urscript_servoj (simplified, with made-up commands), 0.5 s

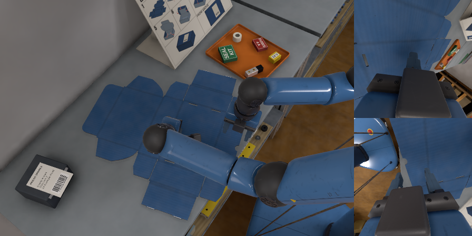R joints -32 -2 105 -3 -99 -58, 391 -34 856, 8 0 -100, 100 -1 8, 60. L joints -7 23 63 37 -81 4, 572 23 845, 3 -60 -80, 3 -80 60, 0. Torso joints 740. Base. Camera 323 530 1818, 23 -48 -85, -92 -38 -4
right: servoj([-0.5551, -0.0282, 1.8350, -0.0442, -1.7351, -1.0180])
right: rq_move(92)
left: servoj([-0.1198, 0.4017, 1.0916, 0.6469, -1.4100, 0.0748])
left: rq_move(255)
set_torso([0.740])
set_base([0.000, 0.000, 0.0000])

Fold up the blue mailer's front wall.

right: servoj([-0.5561, -0.0348, 1.8160, -0.0457, -1.7084, -1.0678])
left: servoj([-0.1235, 0.4701, 0.8384, 0.7270, -1.2655, -0.0466])
set_base([0.000, 0.000, 0.0005])
